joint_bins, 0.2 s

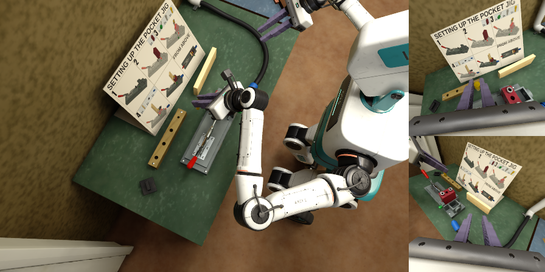R joints 65 50 -25 130 -101 97 30, 458 -165 1054, 58 41 -70, 57 -82 0, 29. L joints 105 44 -84 114 -113 82 53, 565 156 1030, 68 -5 -73, -25 -96 -16, 18. Torso joints 271. Base. Camera 360 568 2015, 13 -29 -95, -91 -40 0

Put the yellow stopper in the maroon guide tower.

128 128 128 128 128 128 128 59 139 106 126 134 136 141 138 0 128 128 128 128
